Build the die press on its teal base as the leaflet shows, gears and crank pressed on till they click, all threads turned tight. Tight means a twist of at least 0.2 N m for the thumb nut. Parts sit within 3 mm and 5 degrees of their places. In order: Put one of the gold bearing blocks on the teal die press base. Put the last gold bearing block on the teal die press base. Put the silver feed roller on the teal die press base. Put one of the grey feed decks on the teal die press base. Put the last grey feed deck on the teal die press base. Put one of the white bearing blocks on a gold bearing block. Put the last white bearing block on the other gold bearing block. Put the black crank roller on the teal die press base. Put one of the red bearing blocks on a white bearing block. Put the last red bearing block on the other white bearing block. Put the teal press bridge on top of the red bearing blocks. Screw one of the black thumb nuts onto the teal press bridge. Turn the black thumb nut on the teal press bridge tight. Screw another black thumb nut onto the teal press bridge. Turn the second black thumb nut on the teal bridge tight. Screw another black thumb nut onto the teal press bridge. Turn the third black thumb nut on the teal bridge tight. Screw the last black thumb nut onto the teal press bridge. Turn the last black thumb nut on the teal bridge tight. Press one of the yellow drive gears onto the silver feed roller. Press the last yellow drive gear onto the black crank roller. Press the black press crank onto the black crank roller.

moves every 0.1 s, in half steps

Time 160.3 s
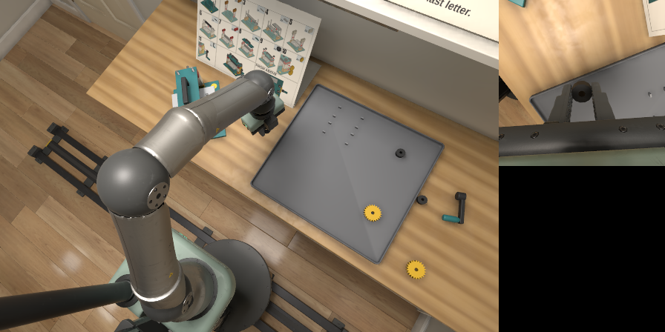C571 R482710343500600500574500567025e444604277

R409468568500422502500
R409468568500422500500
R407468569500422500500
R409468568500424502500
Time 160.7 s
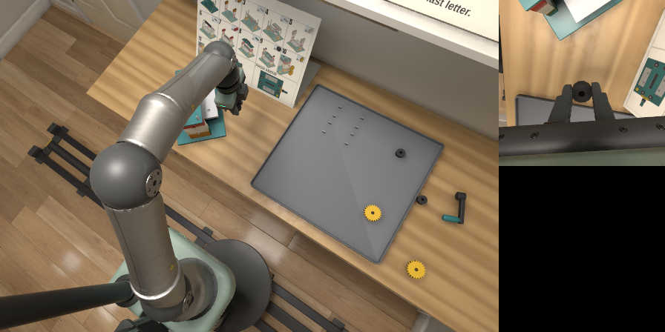C571 R462702359500600499522501598025e441605280

R409468568500424502500
R409468568502422500500e479518534
R409468570502422500500
R409468568500424500500
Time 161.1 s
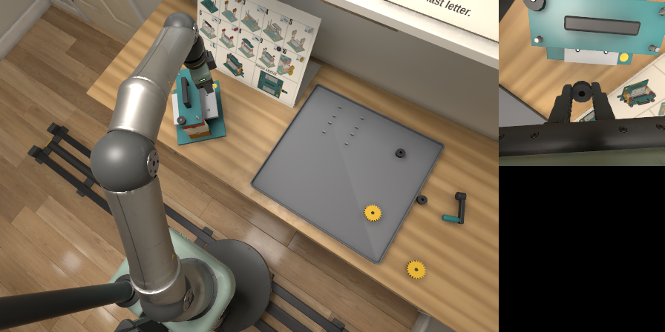C571 R442695374500600500463500593025e437609287

R409468568500424502500
R407470569500422502500
R411480568500424500500
R416498564500428500500
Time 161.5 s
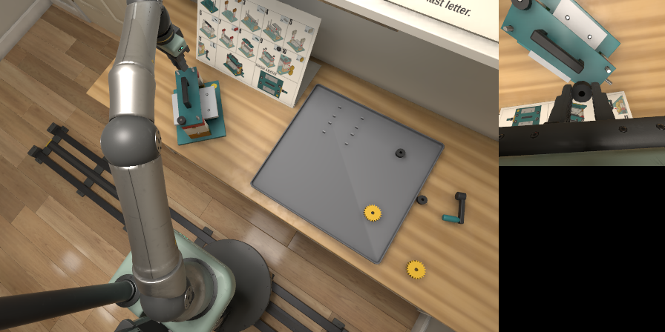C571 R422690389500600499417501556025e433619299

R437534547502446502500
R463564527502468502500
R484562512500486500500
R495544505500496500500
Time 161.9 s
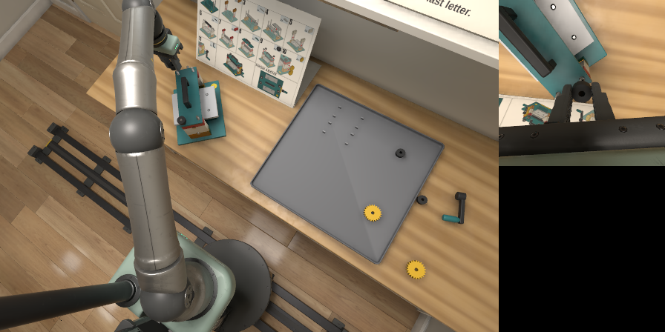C571 R414701395500600499407500537025e430628307

R500522500
hold
hold
hold
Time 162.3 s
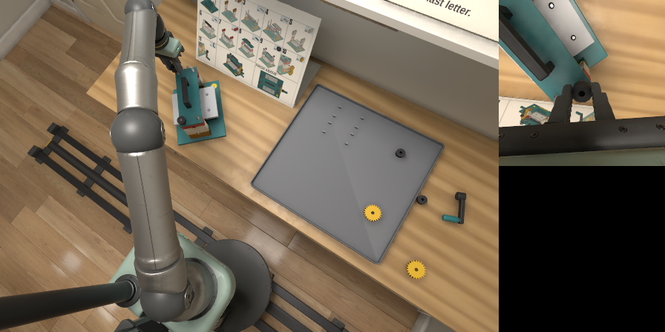C571 R414703395500600500407500537025e430629307

R500500502500494500500
R500502502500490500500
R500510500500492500500
R500518500
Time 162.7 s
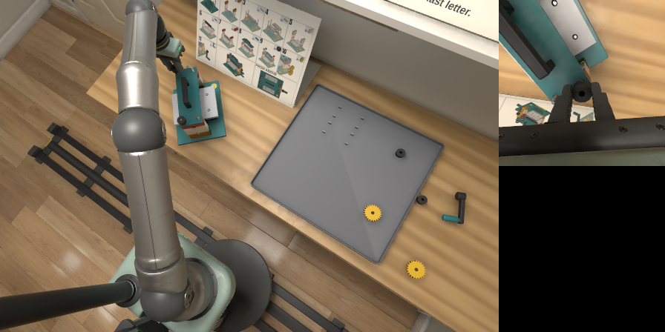C571 R414704395500600500405500531025e430629308

R500522500
R500520500
R500512500
hold
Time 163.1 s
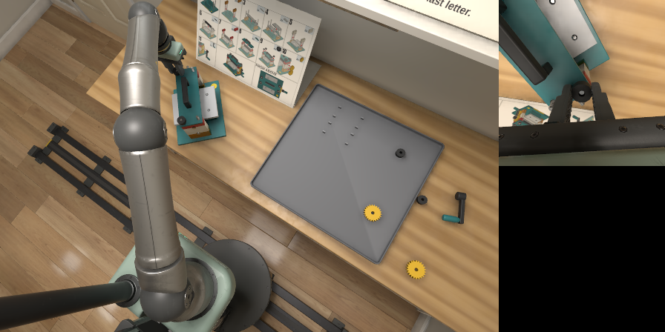C571 R414707395500600500405500531025e431630308

R500502500
hold
R500502500500508500500
R500502500500548500500
R500502500500592500500
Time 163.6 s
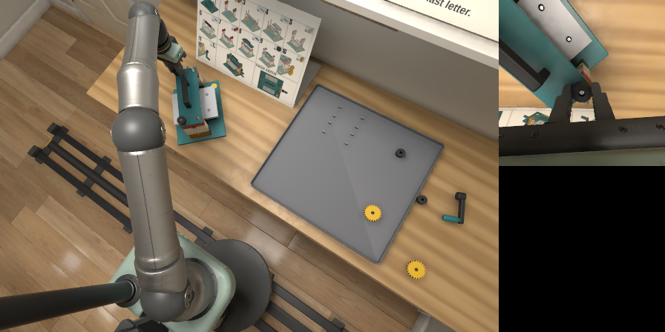C571 R414707395500600500416500555025e430630308

R500502500500610500500e470496497
R500502500500614498500
R500502500500614498500
R500502500500614500500
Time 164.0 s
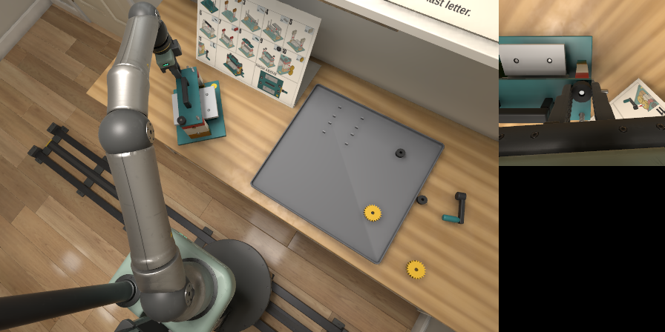C571 R414707395500600500488500599025e424629307

R498502502500614500500
R498502502500614498500
R498502502500614500500
R498502502500612500500
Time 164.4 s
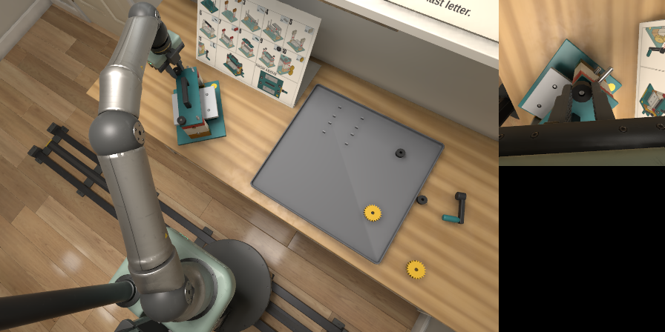C571 R414707395500600500569500573025e419629307

R498502502500612500500
R501502504500614500500
R501502504500614500500e469506501
R501502504502612498500
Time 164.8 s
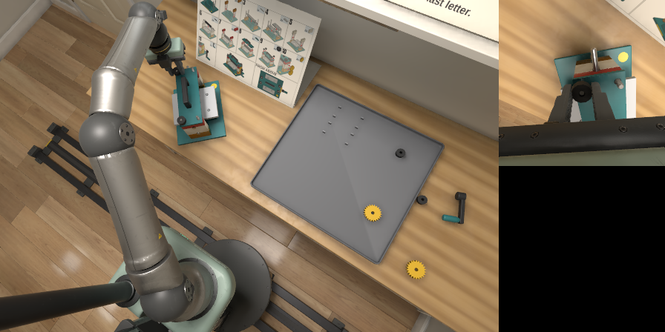C571 R414707395500600499600500495025e414630307

R501502504502614498500
R500502502500614500500
R500502502502612500500
R500502502502612498500
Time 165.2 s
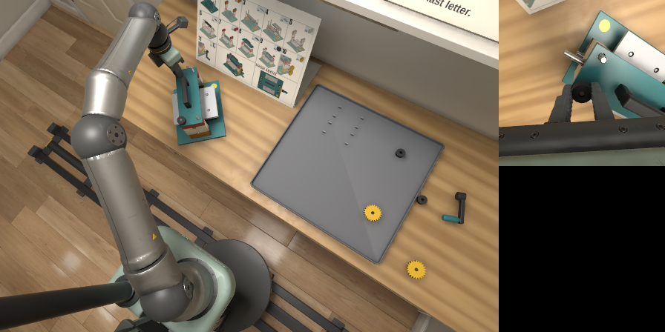C571 R414708395500600500560500420024e409631307

R500502502500614498500
R500502502500614498500
R500502502500612498500
R500502502500612498500
